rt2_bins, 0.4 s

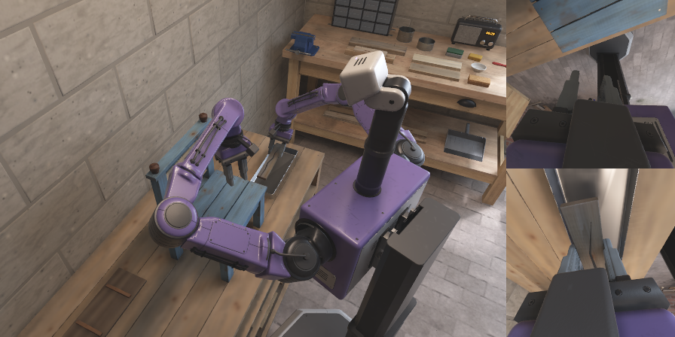R 608 -290 100, 1 25 -97, -91 -40 -11, 39. L 381 139 409, -17 4 -98, -20 -98 0, 36. Base. Camera -212 657 1196, 51 -51 -69, -70 -71 0

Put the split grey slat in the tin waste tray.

0 130 121 118 117 137 121 176 128 128 128 128 128 128 157 128 128 128
